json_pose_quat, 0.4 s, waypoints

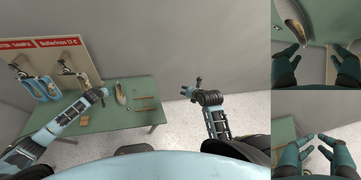R 428 -390 202, 68 -22 -70, -31 -95 0, 8, tips 19 -12 131, 19 12 131, -19 13 131, -19 -12 131. L 537 159 130, 66 -7 -75, -4 99 -13, 85, tips 18 50 131, 19 -50 131, -19 -50 131, -19 50 131. Base. Camera 124 -9 687, 58 -7 -81, -12 -99 0
{"right": {"position": [0.428, -0.390, 0.202], "rotation": [0.059, 0.912, -0.143, 0.380], "gripper": 0.008, "thumb": [0.019, -0.012, 0.131], "index": [0.019, 0.012, 0.131], "middle": [-0.019, 0.013, 0.131], "ring": [-0.019, -0.012, 0.131]}, "left": {"position": [0.537, 0.159, 0.130], "rotation": [0.350, -0.040, 0.934, -0.054], "gripper": 0.085, "thumb": [0.018, 0.050, 0.131], "index": [0.019, -0.050, 0.131], "middle": [-0.019, -0.050, 0.131], "ring": [-0.019, 0.050, 0.131]}, "base": [0.000, 0.000, 0.000]}

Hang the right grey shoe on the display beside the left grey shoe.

{"right": {"index": [0.019, 0.013, 0.131], "ring": [-0.019, -0.013, 0.131]}, "left": {"position": [0.564, 0.070, 0.109], "rotation": [0.255, -0.068, 0.960, -0.094], "thumb": [0.019, 0.050, 0.131]}}
